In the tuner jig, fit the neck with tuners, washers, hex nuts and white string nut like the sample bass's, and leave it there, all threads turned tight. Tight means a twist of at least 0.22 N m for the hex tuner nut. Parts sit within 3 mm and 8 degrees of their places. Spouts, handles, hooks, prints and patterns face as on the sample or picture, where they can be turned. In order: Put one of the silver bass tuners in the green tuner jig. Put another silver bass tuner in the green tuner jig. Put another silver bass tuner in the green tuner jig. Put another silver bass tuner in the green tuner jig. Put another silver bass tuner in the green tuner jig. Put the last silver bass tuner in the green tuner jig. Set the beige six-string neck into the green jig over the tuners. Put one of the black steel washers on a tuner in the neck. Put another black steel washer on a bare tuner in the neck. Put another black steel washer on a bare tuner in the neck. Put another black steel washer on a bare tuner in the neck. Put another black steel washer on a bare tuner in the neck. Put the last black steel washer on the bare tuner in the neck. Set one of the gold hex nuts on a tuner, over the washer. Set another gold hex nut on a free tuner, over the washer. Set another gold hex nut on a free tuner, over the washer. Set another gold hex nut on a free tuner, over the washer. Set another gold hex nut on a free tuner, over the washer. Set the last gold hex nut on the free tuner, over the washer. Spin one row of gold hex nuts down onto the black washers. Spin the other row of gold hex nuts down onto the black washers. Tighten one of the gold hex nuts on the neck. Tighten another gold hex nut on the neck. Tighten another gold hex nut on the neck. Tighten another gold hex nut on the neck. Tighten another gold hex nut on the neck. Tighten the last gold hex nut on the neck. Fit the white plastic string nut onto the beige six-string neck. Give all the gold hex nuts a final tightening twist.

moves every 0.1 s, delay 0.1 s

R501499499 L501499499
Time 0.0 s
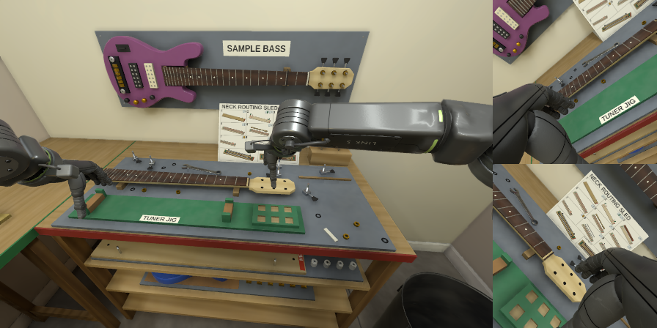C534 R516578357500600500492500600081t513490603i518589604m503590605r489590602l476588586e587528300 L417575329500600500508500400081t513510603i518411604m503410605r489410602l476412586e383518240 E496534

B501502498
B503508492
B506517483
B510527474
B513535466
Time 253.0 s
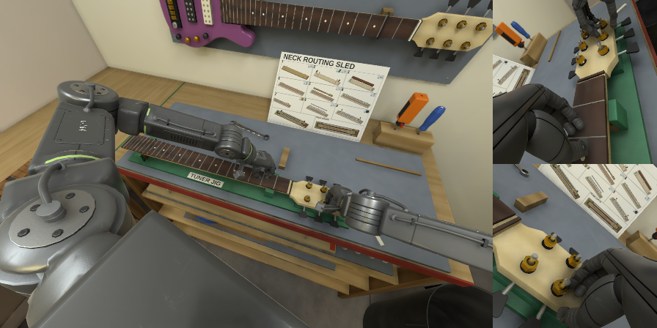C552 R565635316494600503532499595022t513523605i518557605m503557605r490560603l477558592e612564248 L514634342502600500403502476013t513472603i517448604m503446605r489444602l477442592e423561331 E533552

R535501500
R512501512i499497500
R483500518m499500500
R461500520m499501501
R449500520e475508539
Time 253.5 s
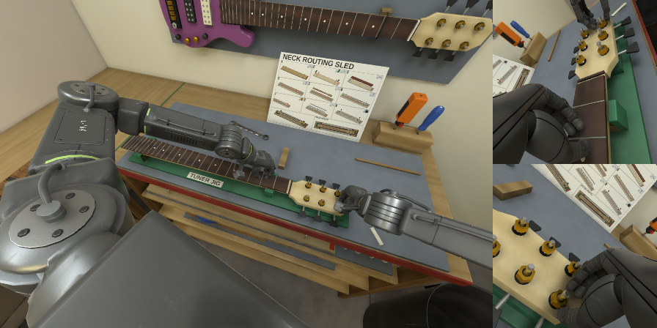C552 R572636318494600502533500595021t511522605i518556606m503555605r490557602l477558592e615562243 L514634343501600501403501476013t512473603i517448604m503446604r489444602l477442592e422561332 E533552

R444500520
R444500520
R445500519m501502501
R445500520t504503500e463511536
R453500512t501501500m501502500e469508528
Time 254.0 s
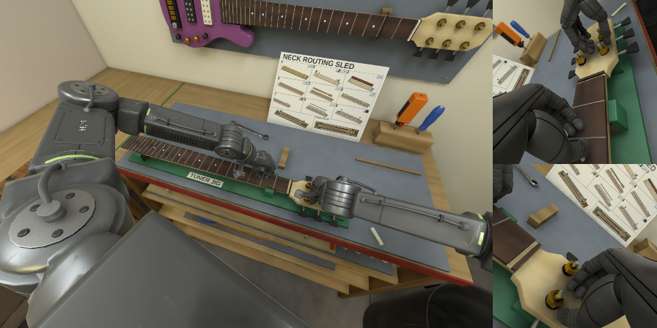C552 R550635326494600502533500594022t511522605i517556606m503555605r490557602l477558592e604566258 L514634342501600501403501476013t512473603i517448604m503446604r489444602l477442592e422561332 E533552

R465500499m500502500e481506516
R490501487e501501499
R518500480e519497483
R540500479e530493472
R552501480e536491464
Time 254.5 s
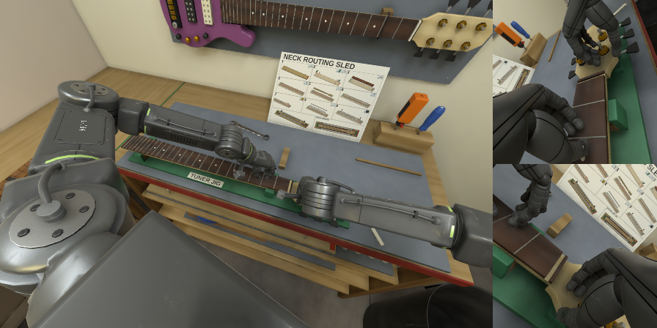C552 R543635324494600503533500595022t513522605i517556606m504557605r490560603l477558592e599568263 L514634342502600500403502476013t513472603i517448604m503446605r489444602l477442592e423561332 E533552

R555501479m499497500e535490461 Lt500503502
R556501479m500497500e533489459 L498508499
R557500479e530488458
R557501479e527489457 Lt500504501
R547501482e521491464
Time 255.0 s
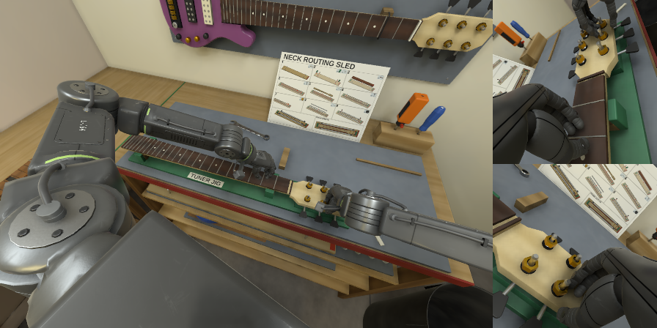C552 R565635316494600503532499595022t513523605i518557606m504556606r490560603l477558592e612564248 L514634342501600500403501476012t513471603i517447605m503445605r489444602l477442592e423561331 E533552

R531501488m499498499
R516501493
Ri500497499 Lt500504501
R501500500
hold
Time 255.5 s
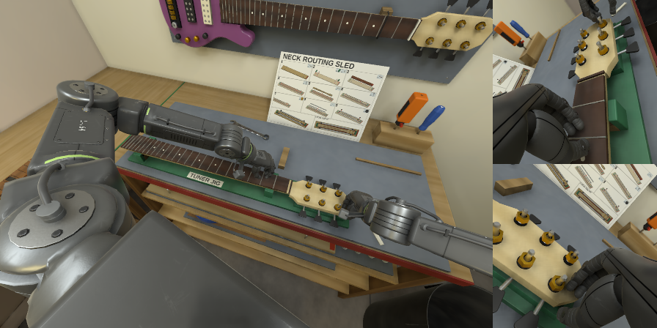C552 R574635313494600502533500595021t513523605i518556605m503556605r490557602l477558592e617561239 L514633342501600501403501476012t512472603i517448604m503446605r489444602l477442592e422560332 E533552

Ri500501500
hold
R499500501
R499501502
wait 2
Rm500501501
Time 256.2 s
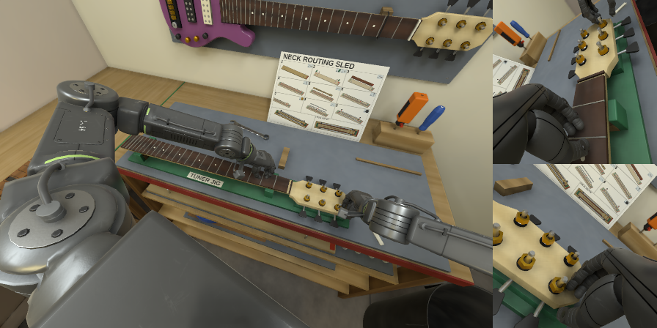C552 R574635313494600502533500594021t513523605i518556605m503555605r490557602l477558592e617561239 L514633342501600501403501476012t512472603i517448604m503446605r489444602l477442592e422560332 E533552

hold
Rm500502501
hold
R505500505
R512500512500500501500
R517500524m501503501
R517500533e493494516
R512500537
R504500535m500503501
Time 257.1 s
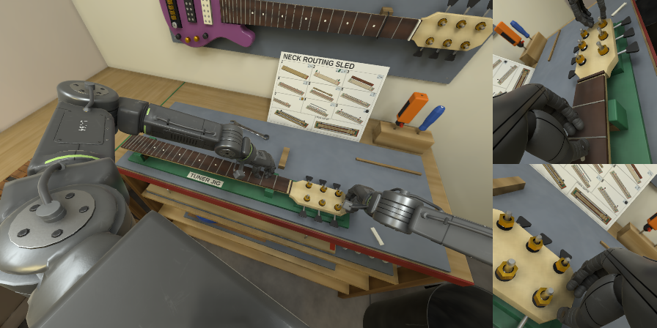C552 R579635319493600502533500594021t513523605i518556605m504556605r490557602l477558592e616560241 L514633342501600501403501476012t512472603i517448604m503446605r489444602l477442592e422561332 E533552

R487500529
R469500524m499499500
R454500520e476507533
R447500520
R444500520
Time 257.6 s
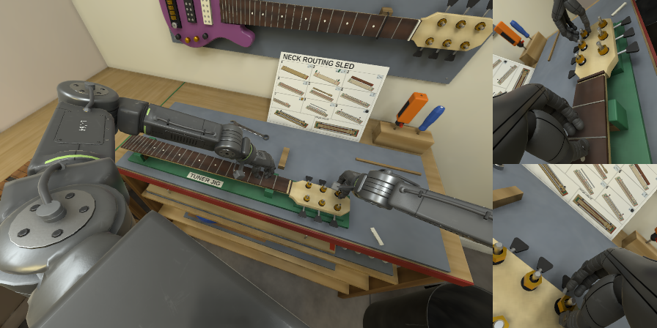C552 R573635331493600502533501594026t508519605i518556605m503557606r490557602l477558592e609561252 L514634342501600501403501476012t512472603i517448604m503446605r489444602l477442592e422561332 E533552

R445500520
R444500519t507503500e465510532
R445500519e463508531
R457500507e474504521
R471500495t508506499
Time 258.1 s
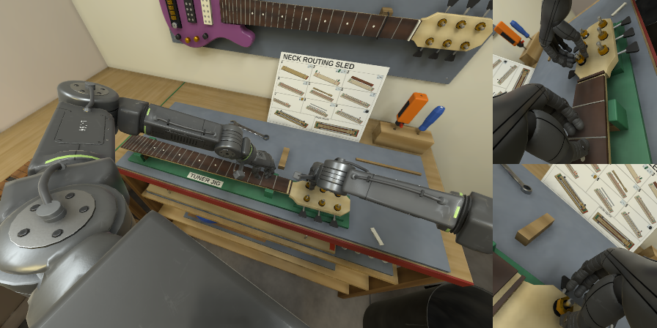C552 R551636339493600502533501595026t507518605i518556605m503557606r490557602l477558592e596565265 L514634342501600501403501476012t512472603i517448604m503446605r489444602l477442592e422561332 E533552

R500500484t501502499
R525500479t499500500
R544501478m500495498e532493473
R553501478m500492498e535491468
R556501478e534489466
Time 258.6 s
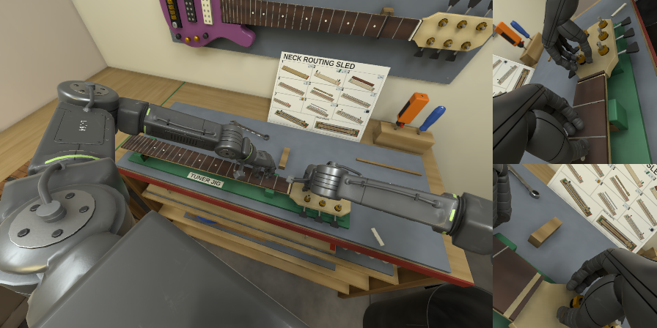C552 R550635334493600503533499595025t513523604i518556605m503564607r490557602l477558592e599565263 L514634342501600500403501476012t513472603i517448604m503446605r489444602l477442592e423561331 E533552

R556501478m500490497
R556501478i500499500m500489497
R555501479m500488496
R545501489m500487496
R530501502m500486495e506494492
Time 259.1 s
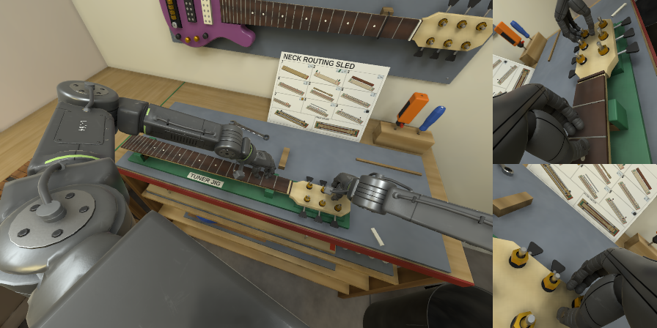C552 R572635327493600503532499595024t513523604i518556605m504562607r490557602l477558592e611561249 L514634342501600500403501476012t513472603i517448604m503446605r489444602l477442592e422560331 E533552

R503501513m500486495e493496512
R477500519m500498499
R457500520m500506503
R448500520m500507503
R445500520m500505502
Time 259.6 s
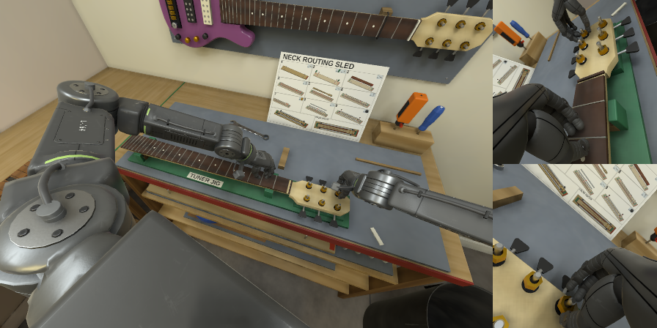C552 R573636331493600502533500595022t508519605i518556605m503551603r490557602l477558592e609560252 L514634342501600501403501476012t512472603i517448604m503446605r489444602l477442592e422561332 E533552

R445500520t503502500e467508534
R443500519t507504500e465506533
R445500519t506505500
R456500508
R471500495t509506499
